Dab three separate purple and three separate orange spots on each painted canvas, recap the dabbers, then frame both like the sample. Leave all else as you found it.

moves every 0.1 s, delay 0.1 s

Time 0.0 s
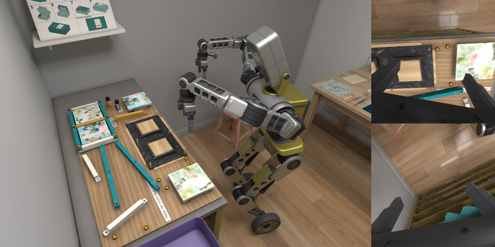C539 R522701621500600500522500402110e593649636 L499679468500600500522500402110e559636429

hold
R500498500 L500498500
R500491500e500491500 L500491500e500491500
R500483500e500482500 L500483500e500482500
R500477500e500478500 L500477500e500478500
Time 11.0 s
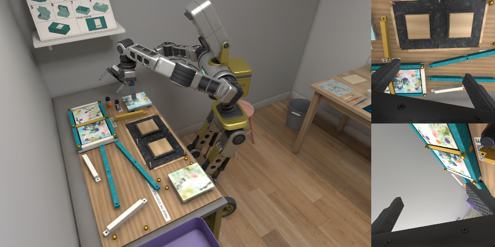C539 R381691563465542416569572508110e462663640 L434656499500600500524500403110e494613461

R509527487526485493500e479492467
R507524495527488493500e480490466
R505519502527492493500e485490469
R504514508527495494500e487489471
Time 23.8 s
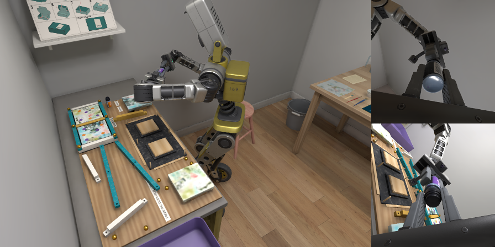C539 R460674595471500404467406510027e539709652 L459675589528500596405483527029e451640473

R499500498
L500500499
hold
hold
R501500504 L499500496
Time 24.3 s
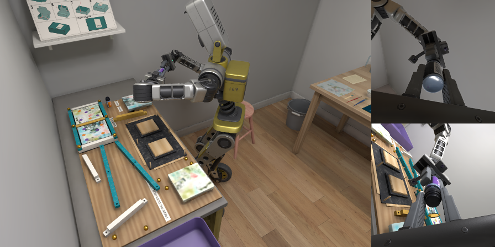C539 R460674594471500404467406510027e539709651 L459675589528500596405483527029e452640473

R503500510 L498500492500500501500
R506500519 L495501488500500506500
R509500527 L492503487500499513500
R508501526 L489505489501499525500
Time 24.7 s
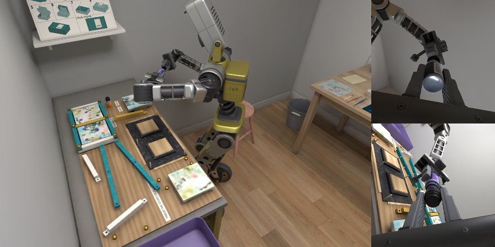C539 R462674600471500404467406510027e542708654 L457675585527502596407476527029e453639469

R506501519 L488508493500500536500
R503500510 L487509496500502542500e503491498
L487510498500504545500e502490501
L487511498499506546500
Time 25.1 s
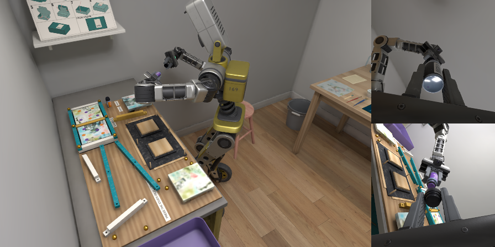C539 R464674607471500404467406510027e544707655 L452678582524516596434431528029e455636467

L486510498498507546500
L487509498498509545500
L487510498497512544500
L486510497496514544500
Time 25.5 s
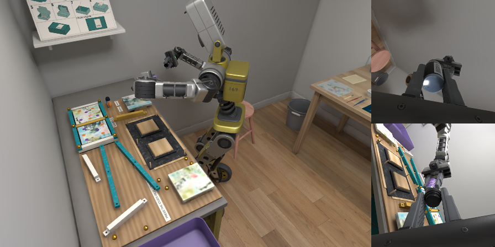C539 R464674607471500404467406510027e544707655 L446683581518534592498406535029e455632469

L487510497495516543500
L487510497495518542500
L487510497494519542500e502483513
L487510496493521540500e502483514
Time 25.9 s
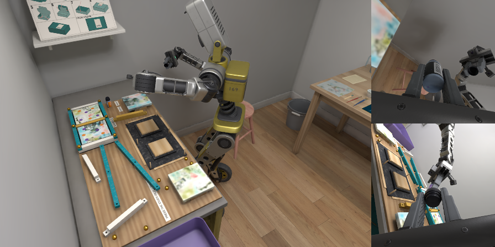C539 R464674607471500404467406510027e544707655 L440687580512552585564430533029e456625473

L487509496492523539500e502485515
L486510496492525538500e501487515
L486510496491527537500
L487510496490528535500
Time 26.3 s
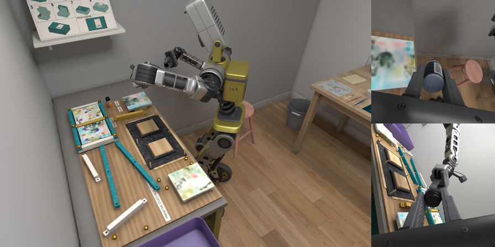C539 R464674607471500404467406510027e544707655 L434692578506567574598484507029e456620480

L487509496489529534500
L487509495488531532500
L487509495487532530500e496506508
L487509496487533529500e492515504
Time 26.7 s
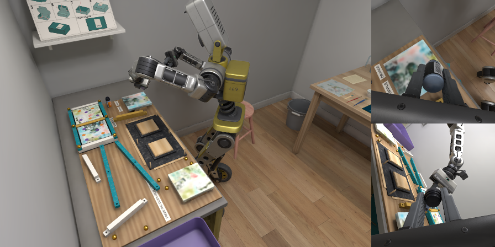C539 R464674607471500404467406510027e544707655 L429696576499581559587530461029e456619486

L485509495486534528500
L485508495485535526500
L487508496484536524500
L487508495483537522500
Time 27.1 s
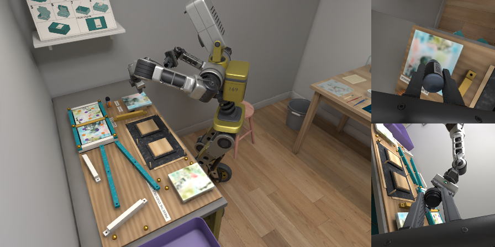C539 R464674607471500404467406510027e544707655 L422700574491590542538543418029e453622490

L486508495483538520500e498502517
L486508495482539517500e498503518
L488509495481538515500e498505518
L490513496484531512500e496509514
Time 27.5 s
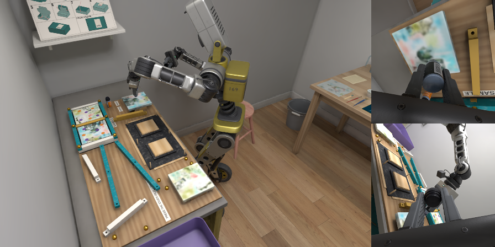C539 R464674607471500404467406510027e544707655 L416703571484596524474520405029e452624498

L492517497489523508500e494515508
L495516498494513504500e495514504
L499513500
L500506500
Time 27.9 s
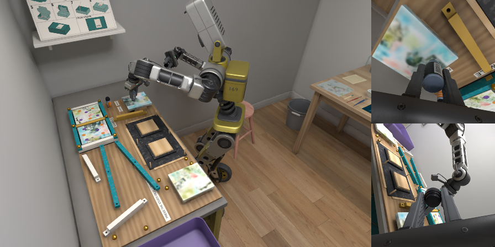C539 R464674607471500404467406510027e544707655 L413710570480597515446502416029e450629501

L501502500500500500500
hold
L500500500
hold
L500503500
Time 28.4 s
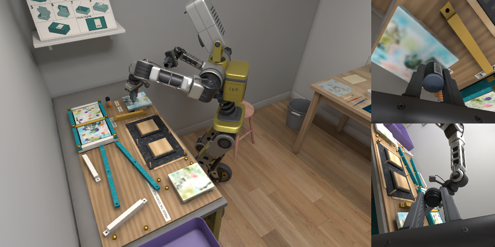C539 R464674607471500404467406510027e544707655 L414711570480597515446502416029e450629501

L500507500
L499512499
L499514499
L500511500
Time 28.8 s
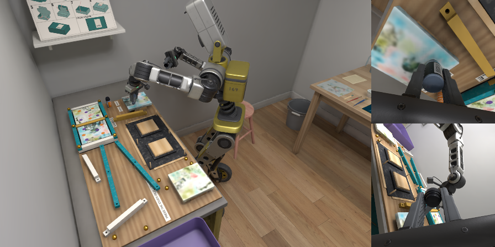C539 R464674607471500404467406510027e544707655 L413716570480597515446502416029e449632501

L501507501e498507499
L501505500e497509497
L501503500e498506497
L501498502e499503499
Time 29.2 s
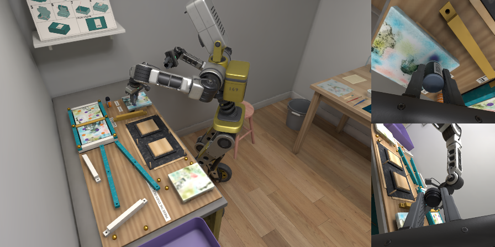C539 R464674607471500404467406510027e544707655 L413716570479597515446502416029e449633500

L503492506
L506488516
L510489526
L512496532
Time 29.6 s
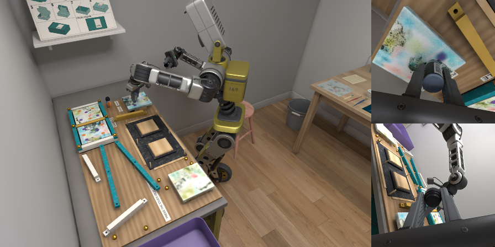C539 R464674607471500404467406510027e544707655 L416713577480597515446502416029e449633505

L512502532
L509508524
L505511513
L502511505
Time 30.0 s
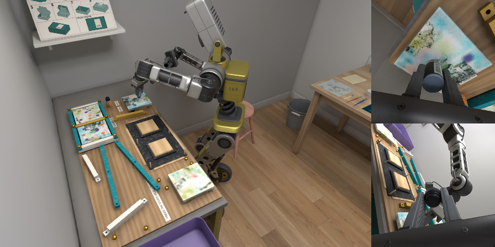C539 R464674607471500404467406510027e544707655 L420715587480597515446502416029e450636515

L500508501
L500505500
hold
L499499500
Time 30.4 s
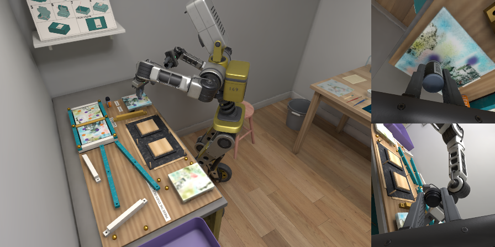C539 R464674607471500404467406510027e544707655 L420716588479597515447502416029e450636515

L497494500
L488489502
L477488505
L468494508
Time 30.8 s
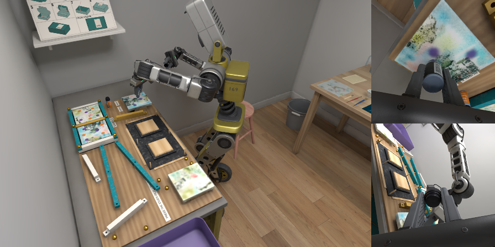C539 R464674607471500404467406510027e544707655 L414713589480597515446502416029e450637516

L464500509
L472506507
L483511504
L491511502
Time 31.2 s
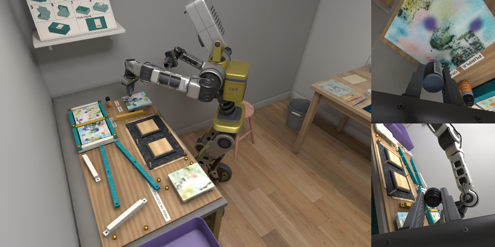C539 R464674607471500404467406510027e544707655 L403715592480597515446502416029e451646524

L497509500
L499505500
hold
L500499499
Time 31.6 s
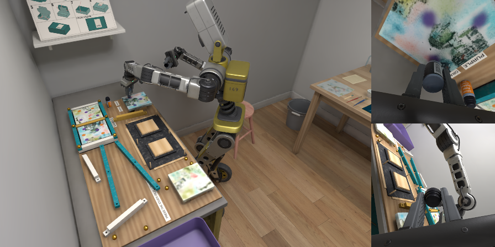C539 R464674607471500404467406510027e544707655 L402716592480597516446502416029e451647524

L500492499
L500479500
L501470500
L500475500e502485500
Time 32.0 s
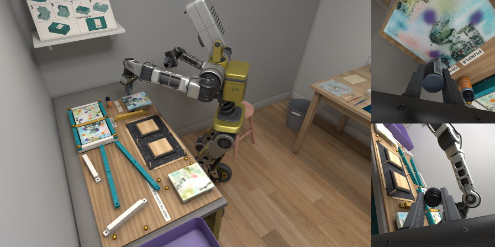C539 R464674607471500404467406510027e544707655 L402709592480597515446502416029e451643523

L500484500e502489501
L500492500
hold
hold
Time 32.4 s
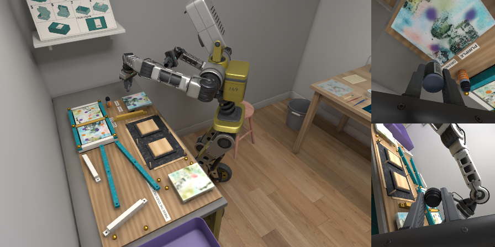C539 R464674607471500404467406510027e544707655 L402704592480597515446502416029e452640523

hold
B500500503
B500500510
B500500520
R500500499 L500500499 B500500531
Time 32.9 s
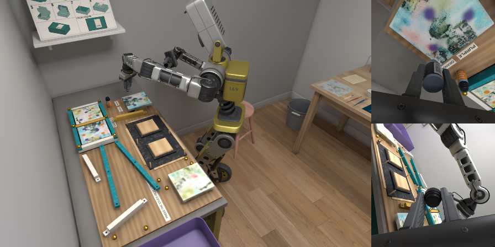C539 R463674606473500404467406509027e541707655 L401704589479597515448502415029e453640521

B500500541
B500500550
R499500499 L500500499 B500500557
B500500564
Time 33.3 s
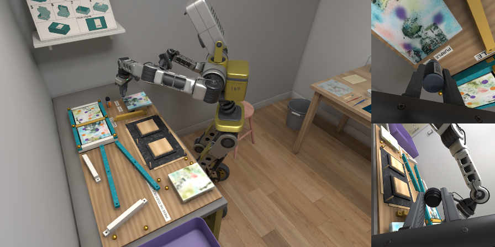C539 R456674593486500401466406505027e525707652 L397704568478597512460502408029e458640506

B500500570
B500500574
B500500577
L500500500 B500500578
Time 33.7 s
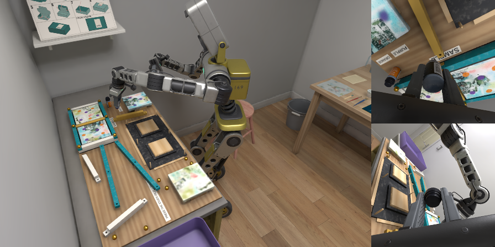C539 R448674572508500400466406497027e502707644 L396704535476597507481502402029e469640487

B500500578
B500500576
B500500573
B500500569
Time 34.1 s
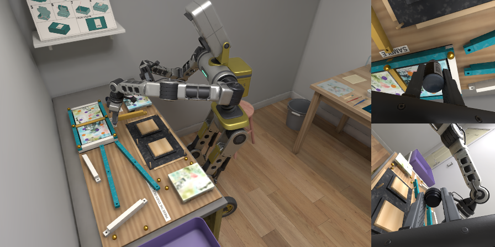C539 R445674547532500405467406489027e480707631 L403704499475597501505502400029e486640470

B500500563
B500500556
B500500547
R500500501 B500500538
